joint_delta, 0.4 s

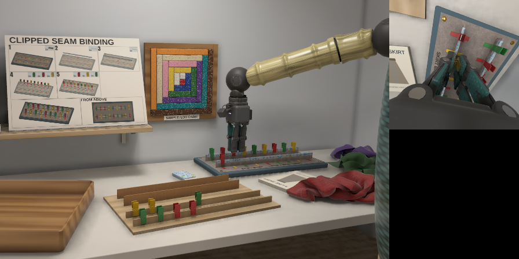R joints 103 23 61 75 108 71 -38, 897 -95 871, 0 0 -100, 100 -10 0, 11. Torso joints 602. Base. Camera -306 699 1200, 87 -46 -19, -46 -89 2

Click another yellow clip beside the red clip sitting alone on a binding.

R488498496498494488501489
